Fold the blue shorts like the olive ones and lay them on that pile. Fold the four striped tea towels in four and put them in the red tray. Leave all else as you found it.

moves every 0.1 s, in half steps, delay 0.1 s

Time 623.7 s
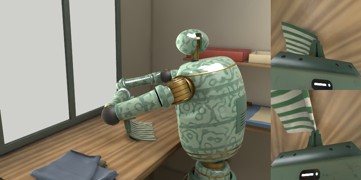C514 R490661697516599499401516500003e552594703 L489659631516599499401516501002e473608559

R464528501502500498500 L466528501
R480514501 L482516501
hold
hold
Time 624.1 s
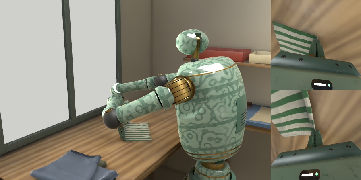C514 R482667697518598499402518500003e542597686 L482666631518598499402518500002e474611559

hold
hold
R502498500
L502496500
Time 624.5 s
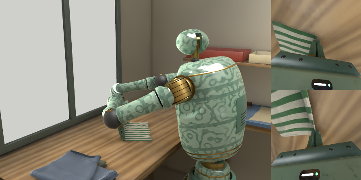C514 R482668697518598499402518500003e542597686 L482666631518598499402518500002e474611559

hold
hold
hold
R496496500500500502511 L496496500500500502511
R490494500500500504525 L492494498500500504525
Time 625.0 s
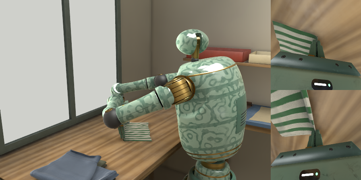C514 R482667698518598499402518500003e542597687 L482666631518598499402518500002e474611559

R488494498500500506500 L488494498500500504500
R490494498500500506500 L488494498500500506503
R488492500500500508503 L488494500500500508500
R486490500500500510506 L488492500500500510503
